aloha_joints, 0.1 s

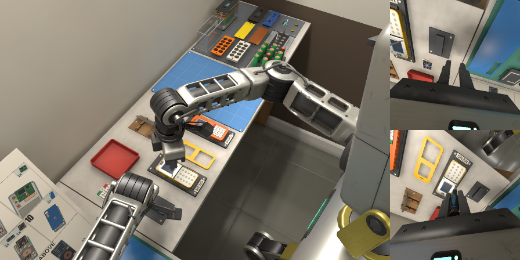R joints 92 6 -82 78 -90 99 -163, 453 29 106, 0 0 -100, -82 58 0, 16. L joints 115 48 -119 117 92 -66 80, 428 177 61, 20 -7 -98, -22 97 -11, 20. Torso joints 304. Base. Camera 160 307 759, 38 -48 -79, -76 -65 3
[2.015, 0.837, -2.078, 2.048, 1.602, -1.148, 1.394, 0.19, 1.603, 0.111, -1.424, 1.368, -1.566, 1.728, -2.838, 0.14, 0.304, 0.000, 0.000, 0.000]

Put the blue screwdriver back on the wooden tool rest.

[2.013, 0.836, -2.078, 2.044, 1.603, -1.147, 1.391, 0.19, 1.593, 0.112, -1.431, 1.368, -1.573, 1.717, -2.631, 0.00, 0.304, 0.000, 0.000, 0.000]
